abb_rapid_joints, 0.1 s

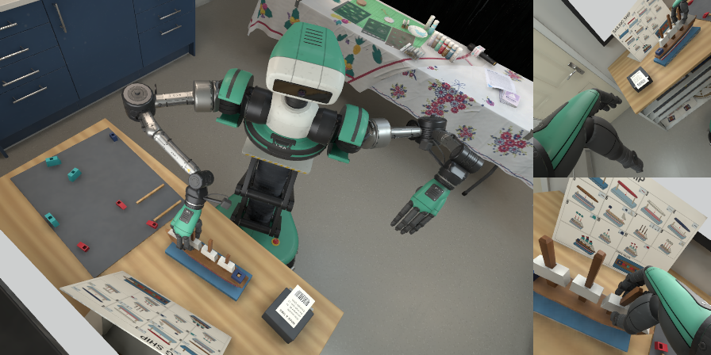R joints 99 64 -100 127 49 -70 92, 488 -179 129, 5 17 -98, 96 -29 -1, 28, tips 15 25 124, 24 68 126, 6 68 125, -10 41 63, -22 39 56. L joints 92 118 -50 120 124 -84 -18, 297 412 364, 0 0 -100, -87 49 1, 96, tips 15 12 123, 21 -106 124, 4 -106 125, -13 -107 122, -28 -104 102. Torso joints 244. Base. Camera 894 -8 1146, -59 -1 -81, -25 95 17
T_ROB_R: MoveAbsJ [99.3,64.3,-100.3,126.8,49.0,-69.7,91.9], vmax, fine, tool0;
T_ROB_R: g_MoveTo 27.5;
T_ROB_R: Set_thumb [14.9,25.2,124.4];
T_ROB_R: Set_index [24.2,68.0,125.8];
T_ROB_R: Set_middle [6.2,67.6,125.3];
T_ROB_R: Set_ring [-10.0,40.7,63.1];
T_ROB_R: Set_little [-21.9,38.9,56.2];
T_ROB_L: MoveAbsJ [92.4,117.8,-50.1,119.9,124.1,-84.4,-18.4], vmax, fine, tool0;
T_ROB_L: g_MoveTo 96.0;
T_ROB_L: Set_thumb [15.0,12.0,123.1];
T_ROB_L: Set_index [21.1,-105.7,124.2];
T_ROB_L: Set_middle [4.0,-106.2,125.3];
T_ROB_L: Set_ring [-12.5,-106.9,121.5];
T_ROB_L: Set_little [-28.1,-104.4,102.2];
Set_torso [243.8];
Set_base [0.0,0.0,0.0];

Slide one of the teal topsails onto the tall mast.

T_ROB_R: MoveAbsJ [103.2,64.7,-100.2,127.4,52.8,-71.2,90.5], vmax, fine, tool0;
T_ROB_R: g_MoveTo 27.9;
T_ROB_R: Set_thumb [14.5,24.5,124.4];
T_ROB_R: Set_index [24.2,68.1,125.8];
T_ROB_R: Set_middle [6.1,67.4,125.3];
T_ROB_R: Set_ring [-10.0,40.8,65.0];
T_ROB_R: Set_little [-20.9,38.9,57.9];
Set_base [0.1,0.0,0.0];
